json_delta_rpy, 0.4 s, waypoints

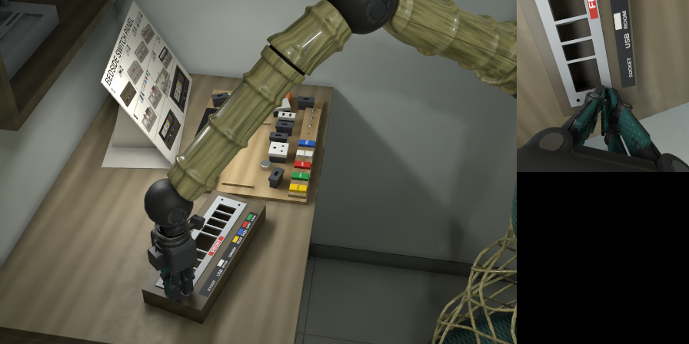R 896 -180 846, 1 1 -100, -30 95 1, 7. Base. Camera 1052 649 1868, -28 -70 -65, -93 36 0

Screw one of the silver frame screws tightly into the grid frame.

{"arm": {"position": {"x": -0.3, "y": -6.3, "z": -2.0}, "rotation": {"roll": -0.3, "pitch": 0.5, "yaw": -51.3}, "grip": 0.00}}
